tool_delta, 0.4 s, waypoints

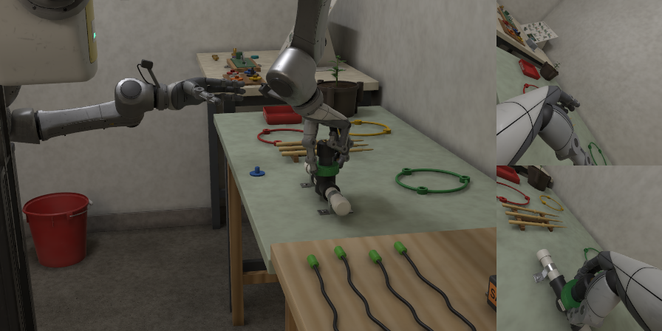R 156 422 1344, 1 100 0, 80 0 59, 52, tips 13 16 134, 27 84 136, 7 85 136, -11 47 60. L -55 309 1563, 90 7 -43, -44 3 -90, 104, tips 9 10 133, 25 -112 135, 7 -113 135, -11 -113 131. Camera 500, -1 30 95, 100 2 0

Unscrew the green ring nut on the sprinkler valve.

R499499500500500571509t499494500i499507500m500506500r500499503 L500500501500500500500
